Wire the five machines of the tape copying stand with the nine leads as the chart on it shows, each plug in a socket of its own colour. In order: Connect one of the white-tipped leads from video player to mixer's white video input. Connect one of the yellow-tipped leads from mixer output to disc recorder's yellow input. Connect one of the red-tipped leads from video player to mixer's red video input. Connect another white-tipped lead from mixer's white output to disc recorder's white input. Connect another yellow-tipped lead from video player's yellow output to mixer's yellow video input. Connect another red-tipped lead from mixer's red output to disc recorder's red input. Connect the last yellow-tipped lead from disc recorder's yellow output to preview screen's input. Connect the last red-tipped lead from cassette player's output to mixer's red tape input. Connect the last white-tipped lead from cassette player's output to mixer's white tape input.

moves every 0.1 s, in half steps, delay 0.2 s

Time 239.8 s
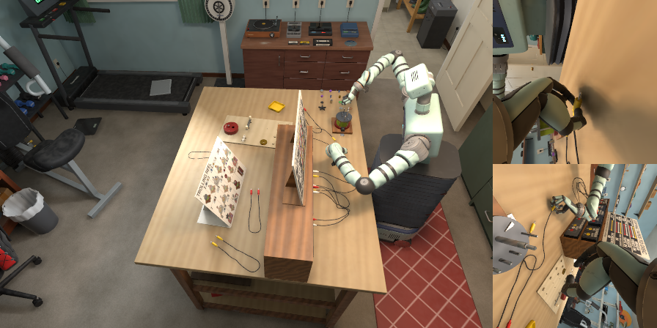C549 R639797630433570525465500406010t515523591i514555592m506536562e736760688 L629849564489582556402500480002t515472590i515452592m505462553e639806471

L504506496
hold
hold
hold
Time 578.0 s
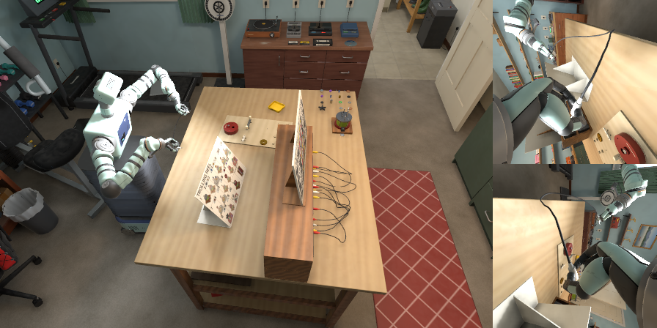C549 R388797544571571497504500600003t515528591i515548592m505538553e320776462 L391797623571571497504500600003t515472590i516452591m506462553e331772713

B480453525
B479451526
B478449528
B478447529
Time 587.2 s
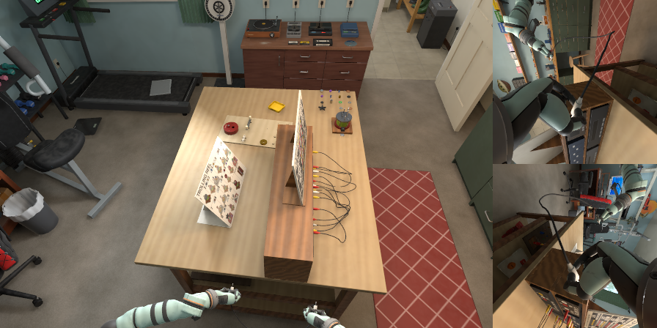C549 R548797326518571568403500525003t514527591i515548592m505538553e612776242 L471797345517571568403500524003t515472590i515452592m506462553e368772305

Li501505497 B500448511
B500451510
B501455509
B501458509
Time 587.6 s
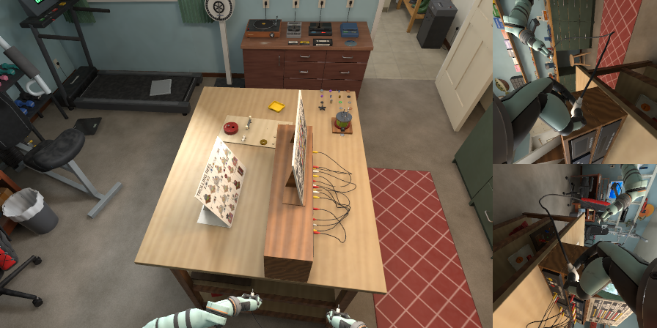C549 R568798322515571569402500522003t514527591i515548592m505538553e635776241 L490797339515571569402500521003t515472590i515452592m506462553e390772295

B500462508
B500466507
B500470506
B500474506
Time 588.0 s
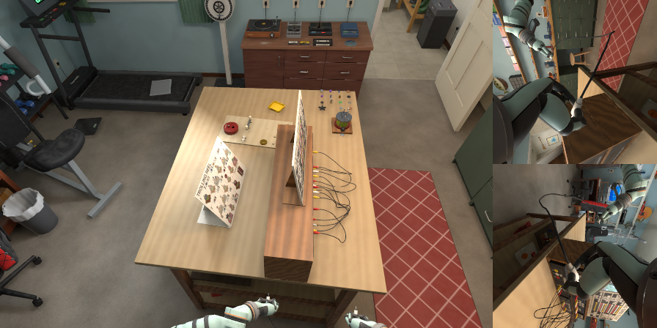C549 R583798320513571569402500519003t514527591i515548592m505538553e653776241 L505797335513571569402500519003t515472590i515452592m506462553e406772288

B500478505
B500483504
B500487503
B500491502
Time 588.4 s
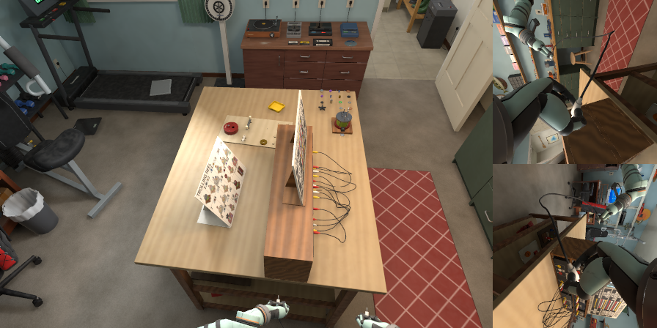C549 R592797319512571570402500517003t514527591i515548592m505538553e664776241 L513797333512571570401500517003t515472590i515452592m506462553e416772284

hold
hold
hold
hold
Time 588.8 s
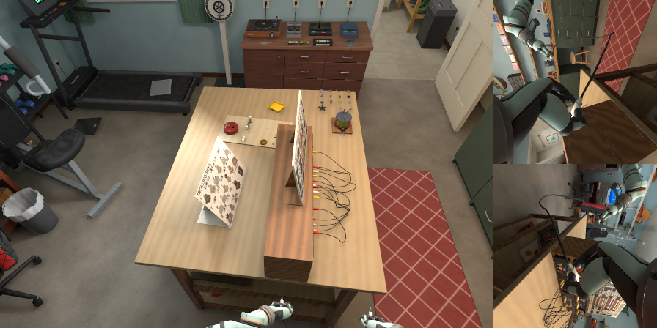C549 R594797319512571570401500517003t514527591i515548592m505538553e668776242 L516797332512571570401500516003t515472590i515452592m506462553e420772282

hold
hold
Lt499496498
hold
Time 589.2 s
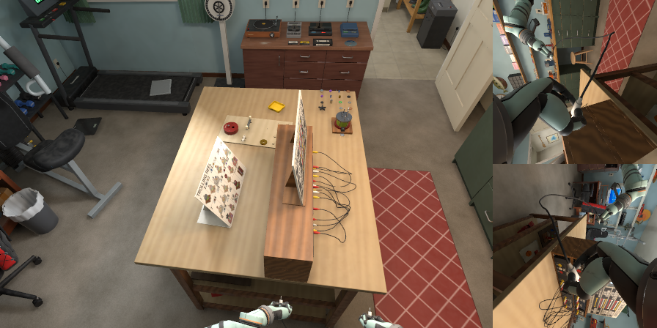C549 R594797319512571570401500517003t514527591i515548592m505538553e668776241 L515797332512571570401500516003t515472590i515452592m506462553e420772282

B501497503
B502492507
B503486510
B504481514
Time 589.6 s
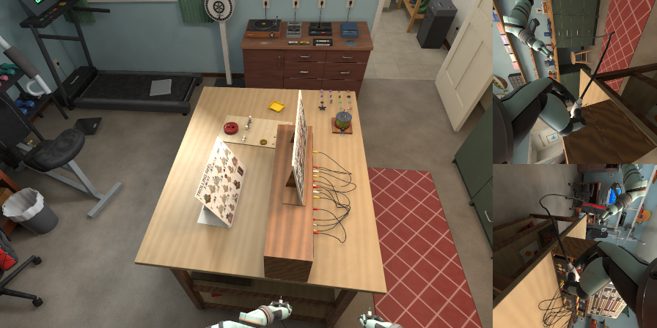C549 R593797319512571570401500516003t514527591i515548592m505538553e668776242 L515797332511571570401500516003t514472590i515452591m506462553e420772282

B506476519
B507471523
B509466527
B510462531
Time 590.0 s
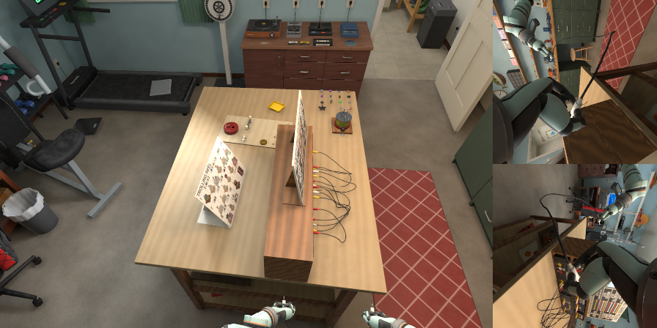C549 R597797323508571570401500511003t514527591i515548592m505538553e674776248 L518797332508571570401500511003t514472590i515452591m506462553e425772278

B511457535
B512453538
B514450540
B515446543
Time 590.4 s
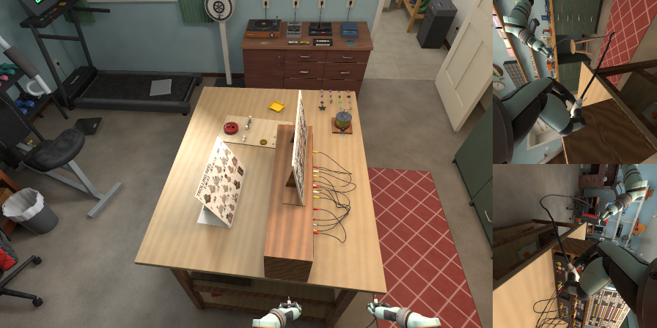C549 R603797331501571571400500501003t514527591i515548592m505538553e687777263 L524797331501571571400500501003t514472590i515452591m506462553e436772269

B515442547
B516439549
B518437550
B518436552
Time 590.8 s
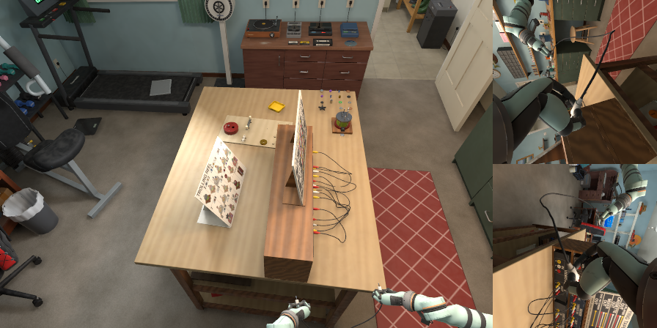C549 R610797342491571570401500487003t514527591i515548592m505538553e702777286 L531797332491571570401500487003t514472590i515452591m506462553e452772258

B518434554
B519430556
B520430556
B519430555
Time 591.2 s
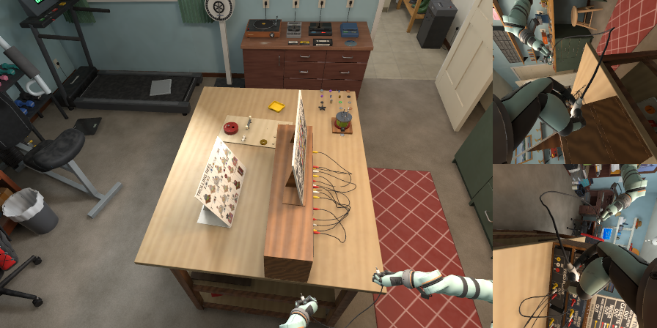C549 R613798358481572567404501471003t514527591i515548592m505538553e717776315 L537799336480572567404501471003t514472590i515452591m506462553e474772248

B519430555
B520431556
B521432556
B520433555
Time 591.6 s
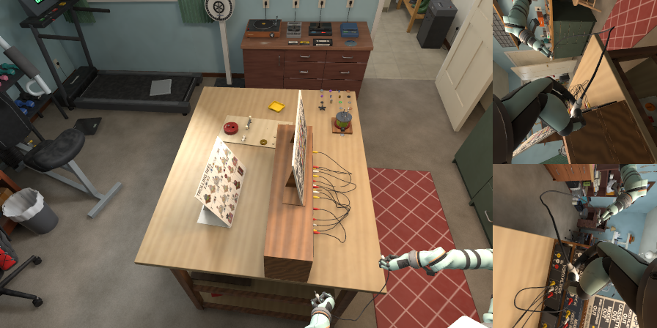C549 R622797373468571563411500455003t514527591i515548592m505538553e729775348 L551796337468570563411500455003t514472590i515452591m506462553e500772242

B519434553
B517435550
B515437549
B514438548
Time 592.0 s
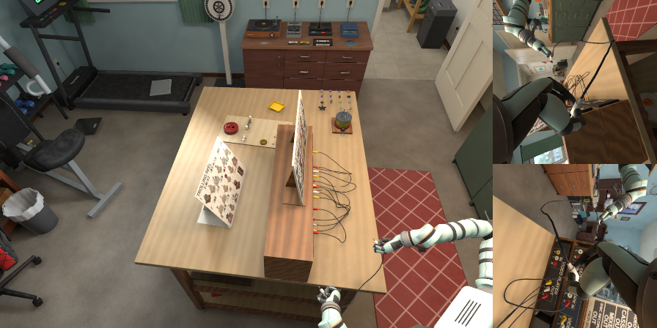C549 R620796389458571557420501441003t514527591i515548592m505538553e732775384 L556796342458570557420501440003t514472590i515452591m506462553e524772240

B514442544
B513447543
B513452541
B514455537
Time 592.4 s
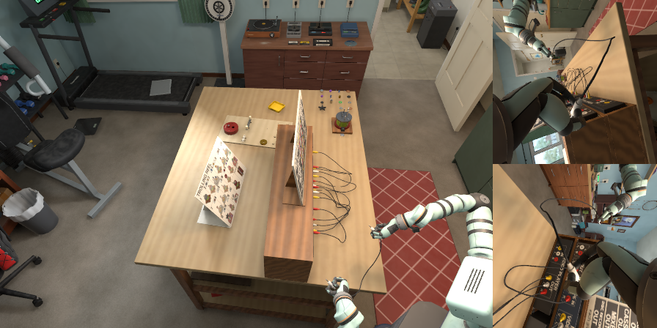C549 R621796404450571550429500430003t514527591i515548592m505538553e731775415 L565796348450571550429500429003t514472590i515452591m506462553e547772242

Lt501496499 B513459534
B511463530
B509468526
B507473523
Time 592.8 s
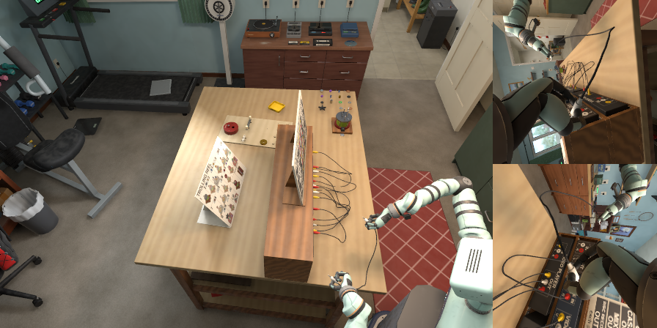C549 R617797415445571544437500422003t514527591i515548592m505538553e726775439 L568797353445571544438500422003t514472590i515452591m506462553e564772245

B506478518
B505483514
B503488510
B501493505
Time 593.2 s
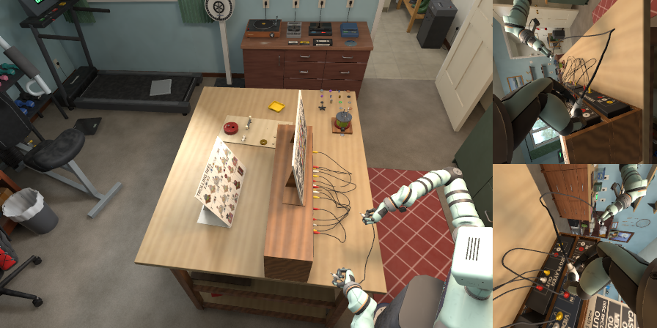C549 R616797421442571541443500418003t514527591i515548592m505538553e722775453 L570796356442571541443500418003t515472591i515452591m506462553e574772248

hold
hold
hold
hold
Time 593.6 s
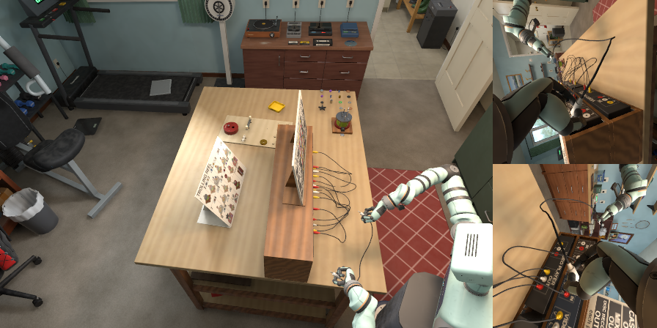C549 R615797422442571540444500417003t514527591i515548592m505538553e721775457 L571797356442571540444500417003t515472591i515452591m506462553e576772249

hold
hold
hold
hold
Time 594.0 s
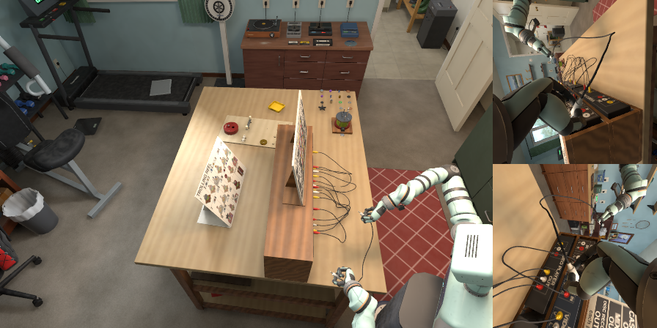C549 R615797422442571540444500417003t514527591i515548592m505538553e721775457 L570797356442571540444500417003t515472591i515452591m506462553e576772250

R506502500500500500500
hold
hold
hold
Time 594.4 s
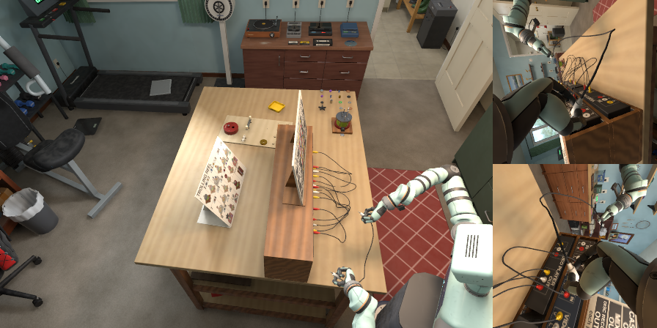C549 R615797422442571540444501417003t514527591i515548592m505538553e721775457 L570797356442571540444500417003t515472591i515452591m506462553e576772249

hold
hold
hold
hold
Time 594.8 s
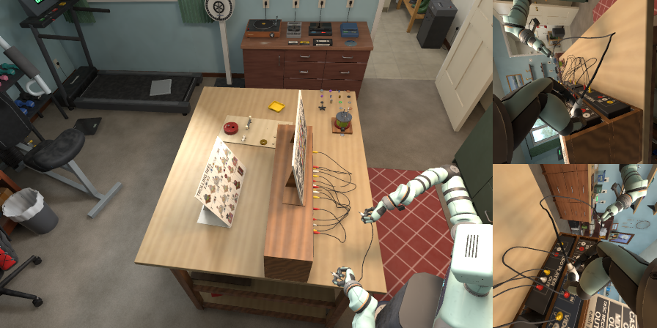C549 R615797422442571540444501417003t514527591i515548592m505538553e721775457 L570797356442571540444500417003t515472591i515452591m506462553e576772250

hold
hold
hold
R500502506500498497500 L507502510501498499500
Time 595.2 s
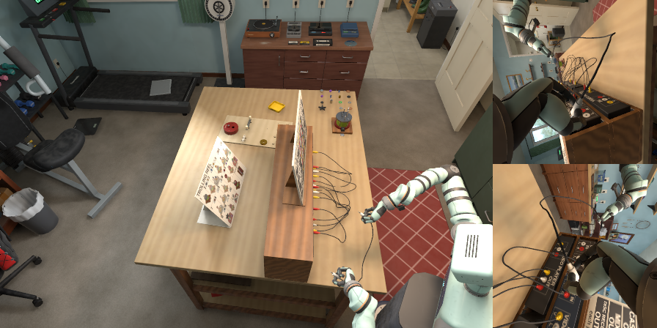C549 R615797422442571540444501417003t514527591i515548592m505538553e721775457 L570797356442571540444500417003t515472591i515452591m506462553e576772250

R493502507503494494500 L510502521503494494500
R483504508503490489500 L514502537504490487500
R473504512506488483500 L516504551507488482500
R465504512509484477500t501505498 L518504564510486476500
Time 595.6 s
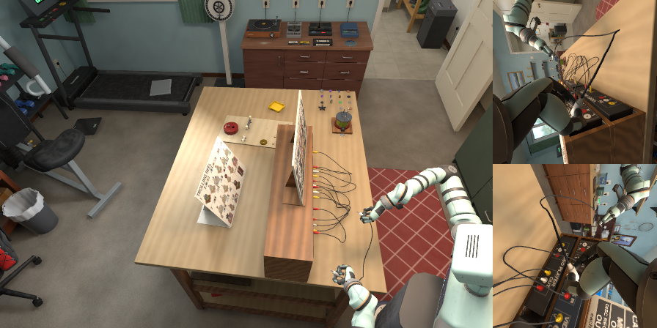C549 R613797422443572539446504416003t514527591i515548592m505538553e718775457 L571797359443572539447504415003t515472591i515452591m506462553e575773252

R459504512510482476500t501506498i501494497 L519504571512484475500t500494498i501505497
R456504512513482476500t501507497i501493496 L522504574514484475500t500493497i501506496
R459504512514484475500t501508496i502492495 L525506574516484476500t501492497i502507496
R459502512516484476500t501509496i502491495 L525504574517484478500t501491496i502508495
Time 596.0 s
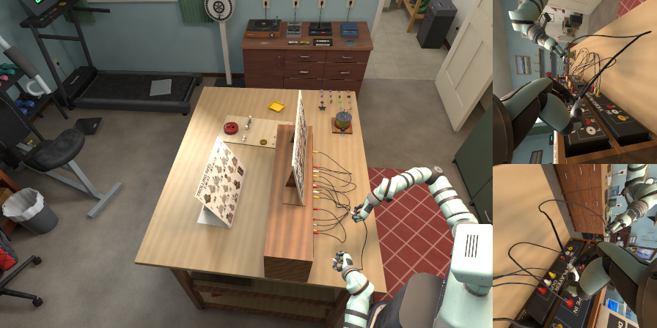C549 R604798425452579538460518410003t515528591i515548592m505538553e704776458 L574798373452579539459519411003t514472591i515452591m506462553e569779266

R459502512516484479500t501510495i502490494 L523504572517484478500i502509495
R457506511516486479500 L518510569519486479500t501490495i501510494
R457510511517488480500 L512516564519490482500
R459520509514490486500 L501526550514492486500
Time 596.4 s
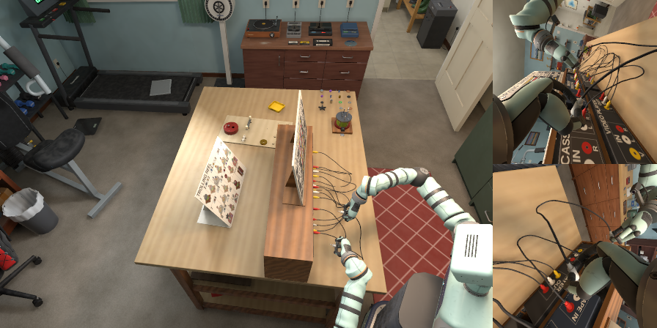C549 R594799428462583542477535409002t515528590i516548591m505538553e686773454 L578799390462582543475536410002t514472590i517452591m506462553e567788282

R459528509511492492500 L490536535509494492500
R462536510509496494500 L477540522506496497500
R466540508 L470536512
R467534507 L469528508t502493497i500507496
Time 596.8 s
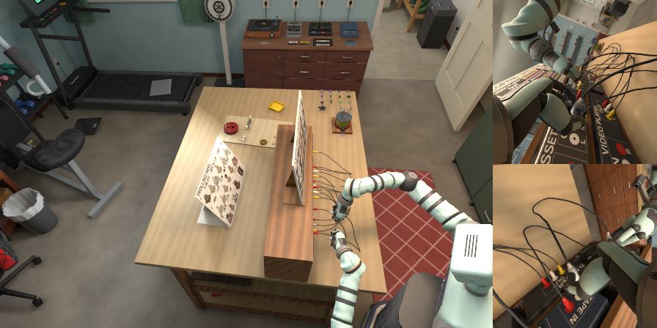C549 R584804430468582547488546412002t515528590i516548591m505538553e672772448 L576805400467581548484546413002t514471590i517452591m506462553e570798291

R469524505 L472518505t501496499i499505498
R473514507 L477510503
R479508504 L483504503i500505497
R489504503 L491502503500500500500t501495498
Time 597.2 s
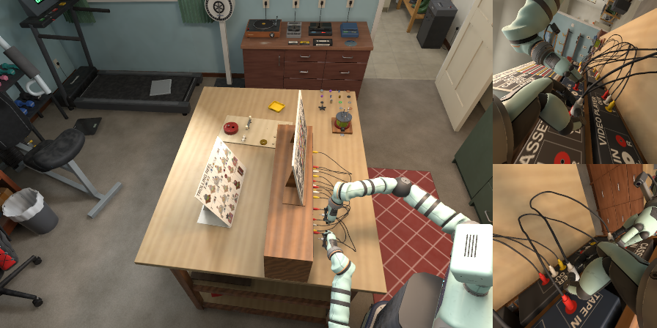C549 R575810432469582548489547412002t515528590i516548591m505538553e664775443 L568810402467580549484547413002t515472591i516452592m506462553e570801290

R496502501t501509496i501492495 L500502503
R501502501501500501500t501505498i501495497m500500499
Ri501496498
hold
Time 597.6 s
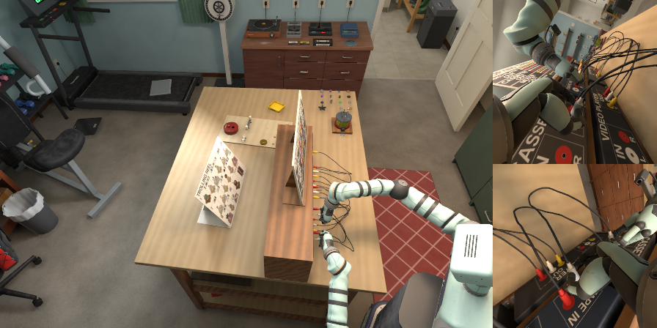C549 R572811432469582548488547412002t515528590i515548591m505538553e660776441 L566810402467580549485547413003t515472591i515452592m506462553e570801290

R504500499t500504498
hold
hold
hold
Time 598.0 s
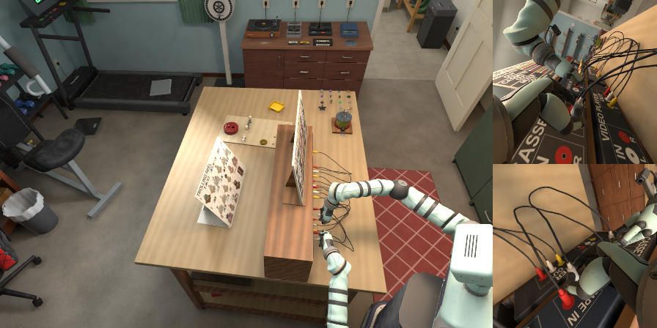C549 R572811432469582548488547413003t515528590i516548592m505538552e660776440 L566810402467580549485547413003t515472591i515452592m506462553e570801290

R501500501499504501500 L504502501499504496500
R499500501499506501500 L500502500497508491500
R497502500 L497502500
R496502501 L496502501
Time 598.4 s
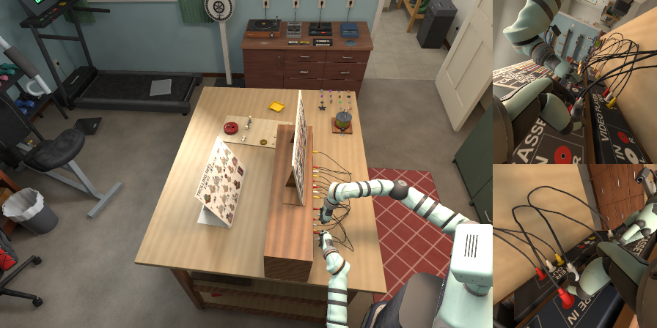C549 R571811433469582548487547413003t515528590i516548592m505538552e660776440 L565810402470581549484547413003t515472591i515452592m506462553e570800290

R497500503500500500500 L500502503
R499500501 L500502503
R497500500 L499502501
R497500500 L500500500
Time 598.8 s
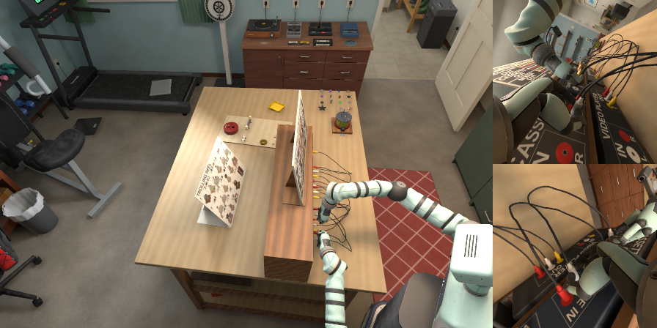C549 R569811433470582549486547413003t515528590i516548592m505538552e658776438 L563810403471582550484547413003t515472591i515452592m506462553e569798290

L503500500
hold
Lt500494497i501506497
hold
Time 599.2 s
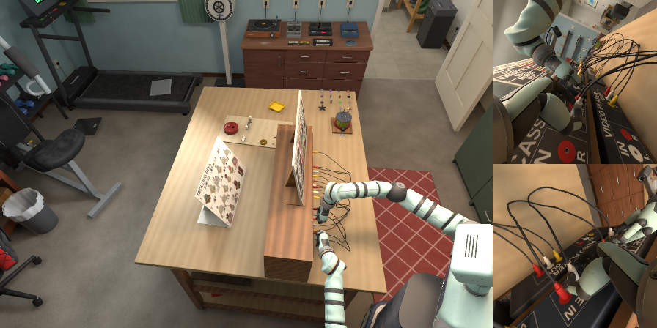C549 R568811433470582549486547413003t515528590i516548592m505538552e657776437 L562810403471582550483547413003t515472591i515452591m506462553e569797290

hold
R501500501t501507498i501493496m500500501 L501504501t501489495i502510494m500500501
R499500501t501510496i501491494 L499504501t501484491i503515490
R497500500t501511496i501490494 L496504501t502480488i504518487
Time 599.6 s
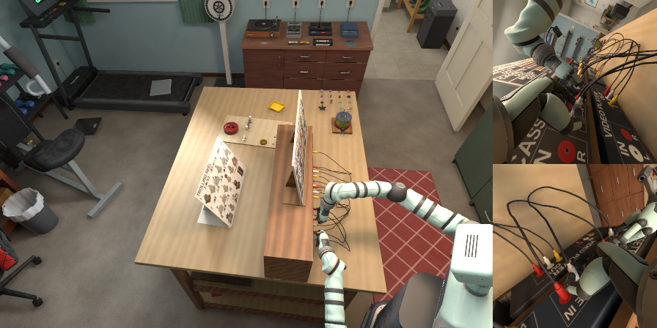C549 R568811433470582549486547413003t515528590i516548592m505538552e657776437 L562810403471582550483547413003t515472591i515452591m506462553e569797290

R496502501t501513494i503488492 L496504501t502479487i504519486
R496502504t501515493i503486491 L496504501i504519486m500500499
R496502504t501516491i504484489 L496504501
R497502503t501518489i504482487 L494506500499500499500
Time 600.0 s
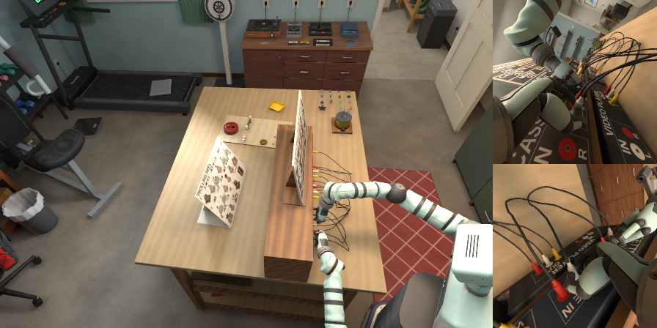C549 R566811433470582549486547413002t516528590i515548592m505538553e655775435 L561810403471582550483547413002t516471591i516452591m506462554e569797290

R496502504t501519488i504481485 L492506500
R493502504 L490506501
R491502503 L487506501
R491502503t501518490i504480485 L487506501
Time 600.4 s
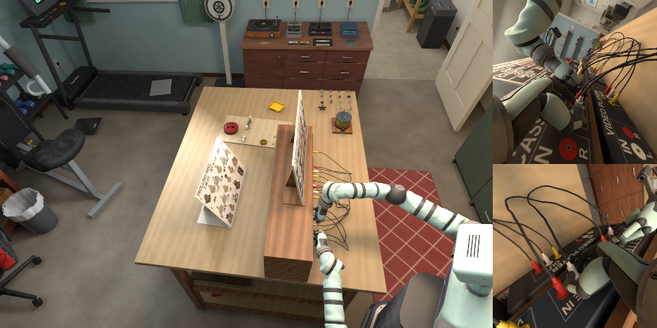C549 R565811434470582549486547413001t516529590i516548592m505538553e653775434 L560810403472582550483547413002t517471591i516452591m506462553e569797290

R493502501 L487506501
L489506500
Rt501519488i504480486
hold
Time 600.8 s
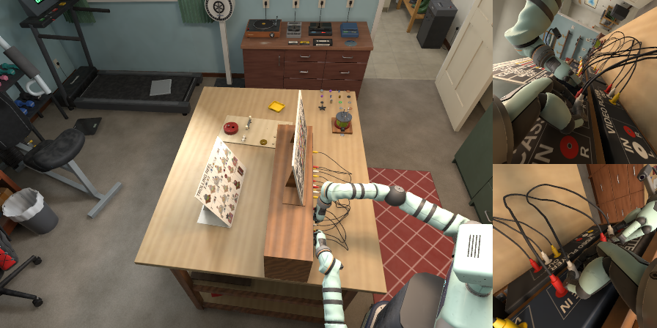C549 R564811434470582549486547413001t517530590i516548592m505538553e652775432 L560810403472582550483547413001t519470590i516452592m506462553e569796290

hold
L494506500t499490495i502511494
L499506499t499500500i500501500
L500506497t500501500i500499500
L501506499t500502500i500499500
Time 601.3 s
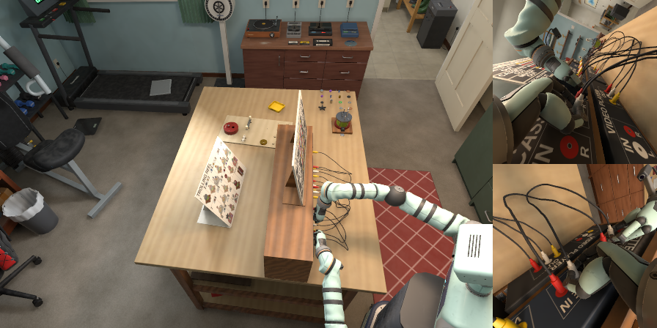C549 R564811434470582549486547413001t517530590i516549592m505538553e652775432 L560810403472582550483547413001t519470590i515452592m506462553e569796290

L516506499500500500500t500502500i500498500
L531504497t500503500i500498500
L537504498t500503500i500497499
L534504498500500500500t500502500
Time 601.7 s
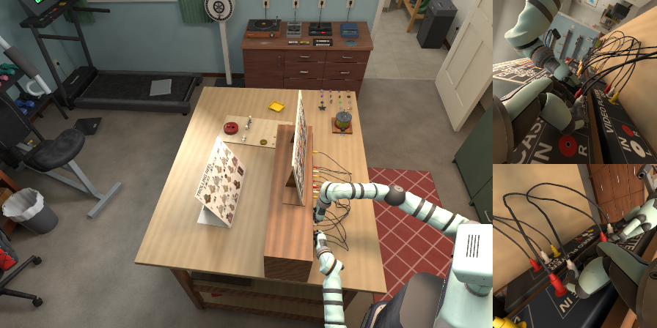C549 R564811434470582549487547413001t518530589i516549592m505538553e652775432 L561811403471582550484547413005t519473590i515449592m506462553e569797289

L521504499t498500500m500501504
Lt497500500m500500505
Lt497500500m500500505
Lt498500500m500500505
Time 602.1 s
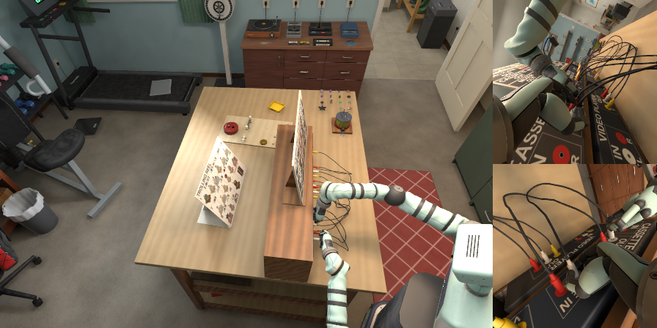C549 R564811434470582549487547413001t518530589i516549592m505538553e652775432 L566811402471582550484547413008t518475590i515447591m506463555e570799289

Lt498500500m500501504
Lm500501504
L504506501
L506508503
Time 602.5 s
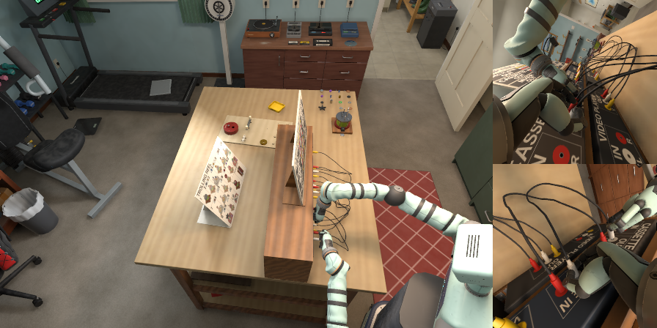C549 R564811434470582549487547413001t518530589i516549592m505538553e652775432 L566811402471582550484547413008t515475590i515446591m506463561e570799289

L506508503
hold
hold
L504502499
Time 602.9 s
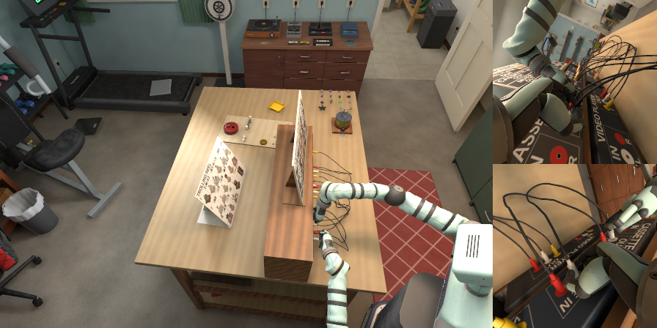C549 R564811434470582549486547413001t518530589i516549592m505538553e652775432 L566812402471582550484547413007t515475590i515446591m506464562e570800290

L504500499
L503500500
hold
hold
Lt500498500i500502500
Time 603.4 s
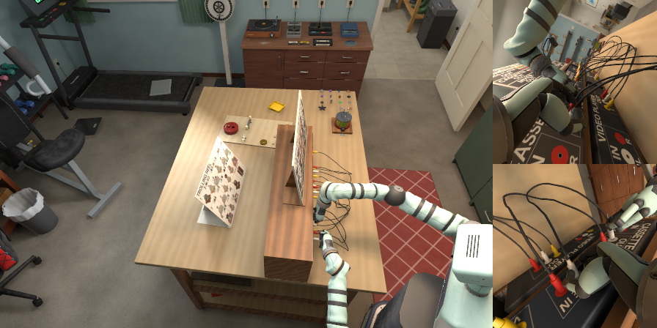C549 R564811434470582549486547413001t518530589i516549592m505538553e652775432 L566811402471582550484547413007t515475590i515446591m506464562e570799289

Lt500496500i500505500
hold
Li500505500
Lt500498500i501505500
Lt500498500i501505500
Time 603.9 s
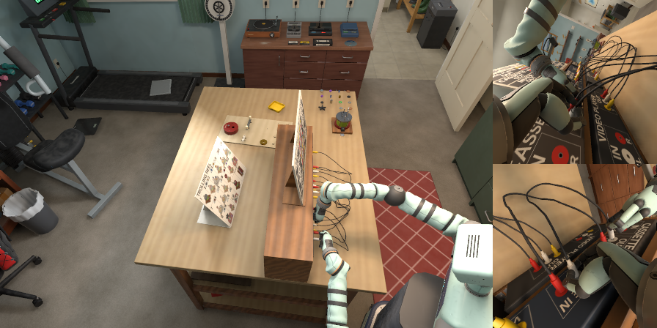C549 R564811434470582549486547413001t518530589i516549592m505538553e652775432 L566811402471582550484547413002t515472590i515451591m506464562e570799289

Lt500497500i501505500
Lt500501500i500501500
Lt500496498i500504497m500500499
Lt501491496i501508495m500500497
